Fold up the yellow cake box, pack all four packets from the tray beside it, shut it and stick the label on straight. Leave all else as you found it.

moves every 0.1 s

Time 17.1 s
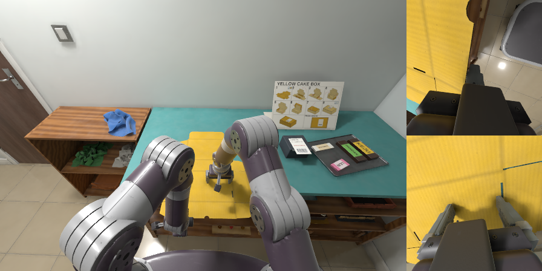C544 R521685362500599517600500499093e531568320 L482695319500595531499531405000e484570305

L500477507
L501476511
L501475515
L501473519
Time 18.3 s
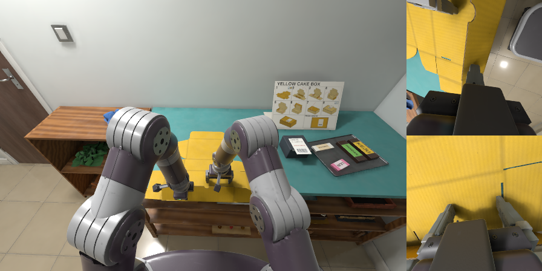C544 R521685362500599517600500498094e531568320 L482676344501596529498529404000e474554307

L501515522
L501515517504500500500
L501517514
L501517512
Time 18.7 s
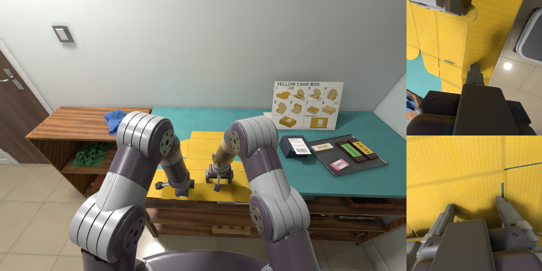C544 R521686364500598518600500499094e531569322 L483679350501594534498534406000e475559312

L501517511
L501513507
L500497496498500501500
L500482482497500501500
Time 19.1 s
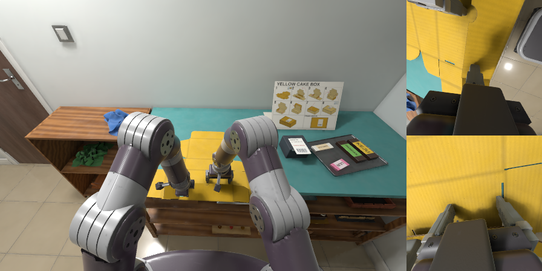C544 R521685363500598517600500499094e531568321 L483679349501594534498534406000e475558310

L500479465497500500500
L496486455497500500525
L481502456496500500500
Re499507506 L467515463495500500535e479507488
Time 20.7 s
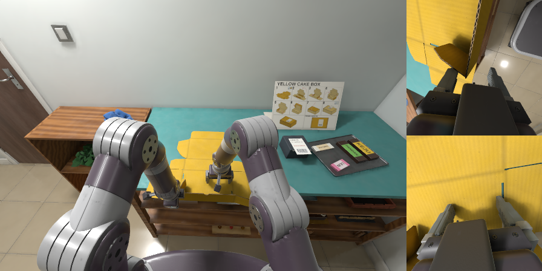C544 R521686362500599517600500499094e531568320 L474679338500595530499530405066e469557303

L533494502
L537493499500501500478
L525497494
L509501491500500500466
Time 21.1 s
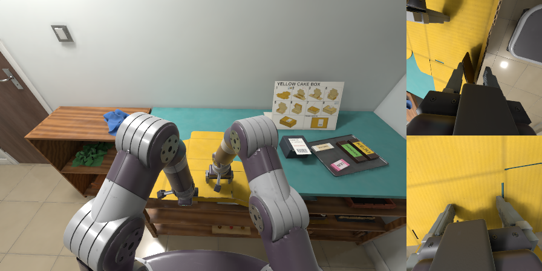C544 R521686362500599517600500499094e530568320 L487677338500595530498530405044e478555303

L500502492
L498503494500500499490
hold
hold
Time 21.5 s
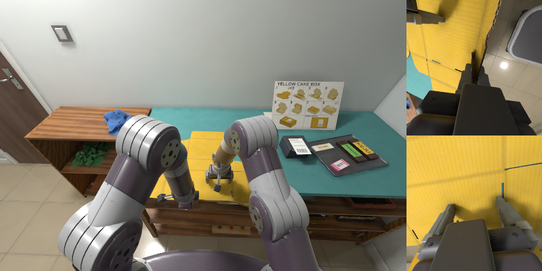C544 R521686362500599517600500499094e531568320 L488678335501595531499531405016e479555302

hold
hold
hold
L499476506497500495516
L498455512495500490526
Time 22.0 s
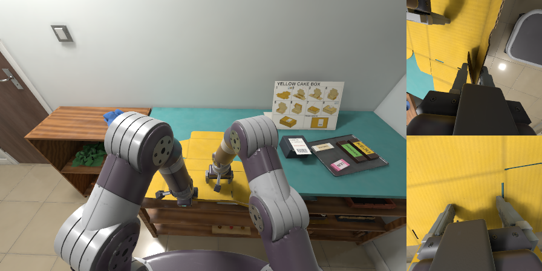C544 R521686362500599517600500499094e531568320 L487671337506596529500529404042e476552300

L497464511496497491500
L497487508498494496500
L498497507498493498500
L498498506498492498500
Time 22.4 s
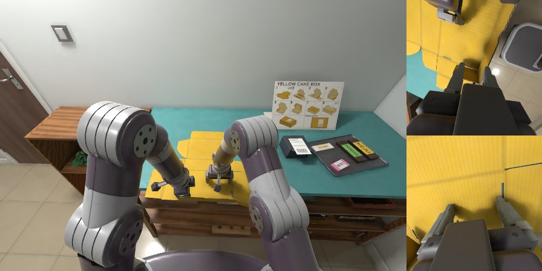C544 R521686362500599517600500499094e531568320 L486664340511596526510525404042e470545298

L498498505498492498500
L497498506499492499500
Re499507505 L497497507499491499508e499500501
L494497511497484498500e496503500
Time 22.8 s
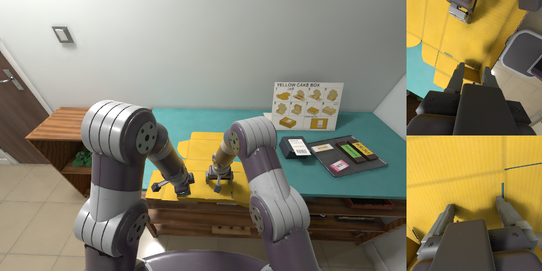C544 R521686362500599517600500499094e531569321 L485665342510596525522522405050e470545300

L489499515496475496517e493504502
L485498519496469495500e494503507
L487500519496469495509e494504510
L488500518496471495500e496506510
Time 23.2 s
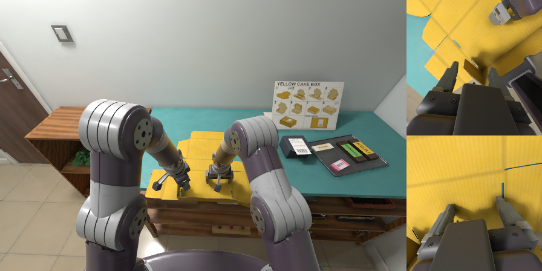C544 R521686362500599517600500499094e531568320 L480664350506597522562514423068e468547302

L488500518496471495508e496506510
L488500518497471495500e495506509
L488499518497470496509
L489500518497470496500
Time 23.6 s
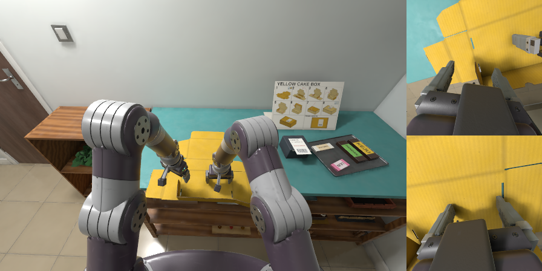C544 R521686362500599517600500499094e531568320 L474663358503598519590505456085e465550306

L489501520498471495508
L488505528498472495500
L487509536498474495500
L488517546499482495500
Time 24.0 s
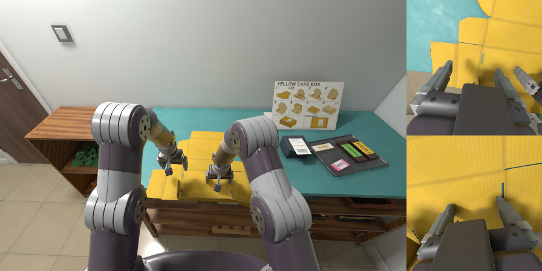C544 R521686362500599517600500499094e531568320 L469666371504599517600497495093e463555314

L491522551500492497500
L495517537
L499507515
hold
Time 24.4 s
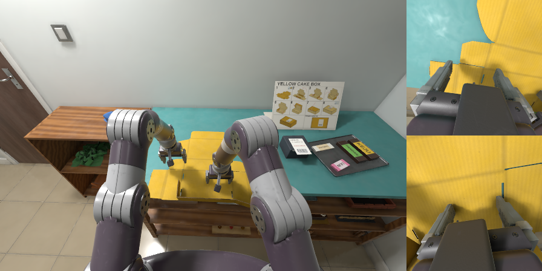C544 R521686362500599517600500499094e531568320 L467672383505599516600495499093e461566324

hold
hold
hold
L500500501
L500500502
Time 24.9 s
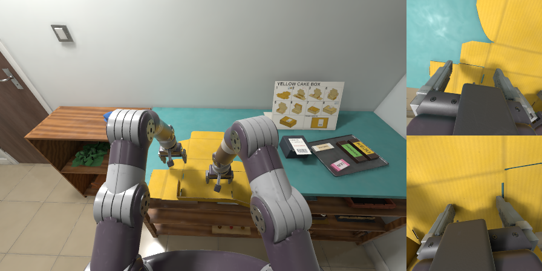C544 R521686362500599517600500499094e531568320 L467672383505598517600495498093e461566324

hold
L501500500
hold
hold
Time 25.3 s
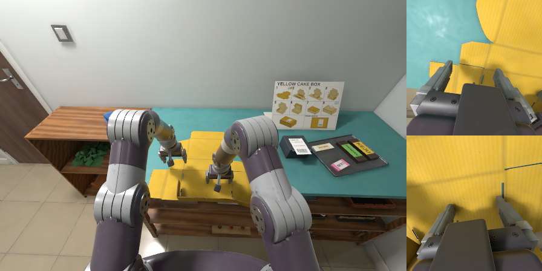C544 R521686362500599517600500499094e531568320 L468672383505598517600495498093e461566324

L502515508500501499500
L503530515
L503531513
L503523507501501500500
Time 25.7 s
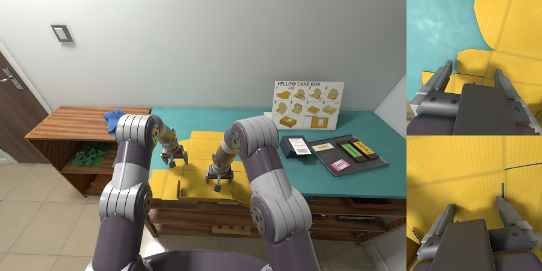C544 R521686362500599517600500499094e531568319 L468682387506598516600494497093e461575329

L503514502
L504509500
L506504500
L507502500
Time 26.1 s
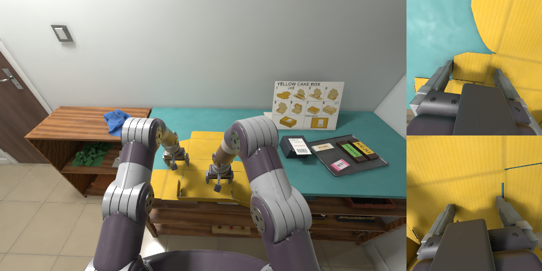C544 R521686362500599517600500499094e531568320 L470686388505598517600495497094e463578331

L506502500
L506500500
L506494500
L506487500
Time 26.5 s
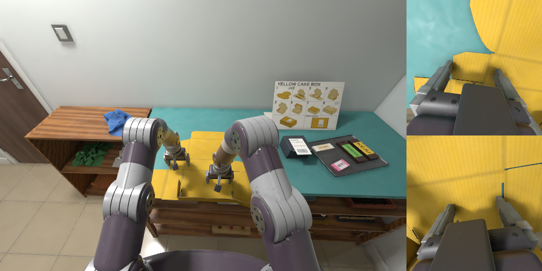C544 R521686362500599517600500499094e532568320 L471685388504598517600496497094e464577331

L508481500
L510480499
L512481499
L512485499
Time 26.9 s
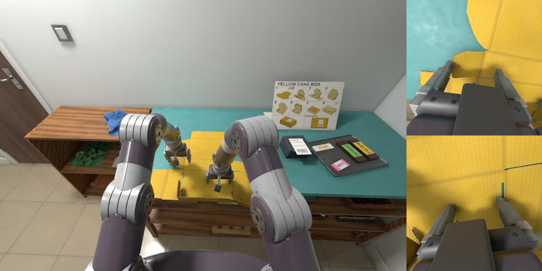C544 R521686362500599517600500499094e531568320 L472677388504598517600496496094e464572328

L510491499
L505499500500500497500
L494507500499500493500
L485513500499500489500
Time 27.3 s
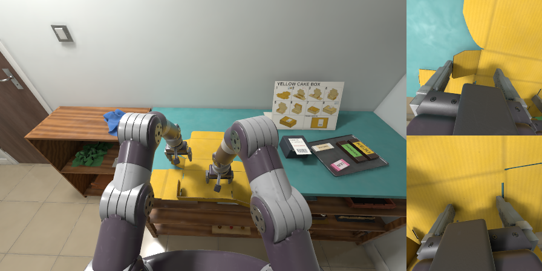C544 R521686362500599517600500499094e531568320 L473676388508598517600492496094e463572328

L485518500499500487500
L491519500499500487500
L497511500500500488500
L502500500500500490500
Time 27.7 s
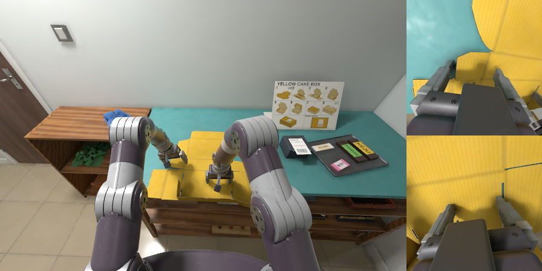C544 R521686362500599517600500499094e531568320 L469682388526595516596474496093e455577331

L507491500500500494500
L510486501500500498492
L511482501
L512481501500500499479
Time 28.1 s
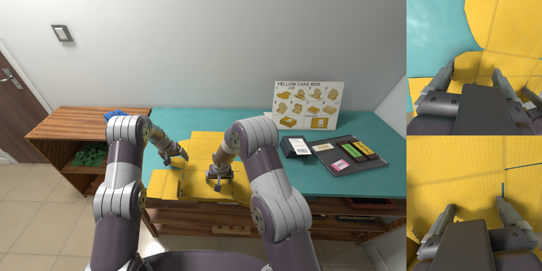C544 R521686362500599517600500499094e531568320 L472677389531594516595469496086e455574329

L515483500
L519485499500500500485
L522490496
L523495494500500500484
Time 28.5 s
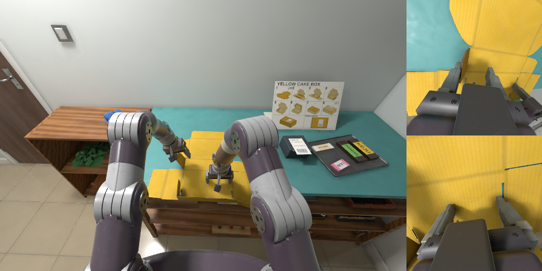C544 R521686362500599517600500499094e531568320 L479671388531594516595469496056e459570327

L523500495
L523504497
L524509499500500502500
L524514499500500505500
